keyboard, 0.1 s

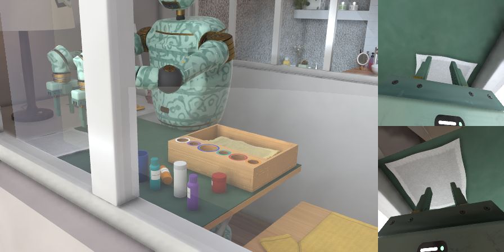R -479 402 1472, 1 100 0, 71 -1 70, 46. L -346 404 1336, 1 100 1, -72 1 -69, 46. Base. Camera 517, 0 30 95, 100 -1 0

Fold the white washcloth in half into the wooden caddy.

R> a12 f6 w2 L> a10 f6 w2
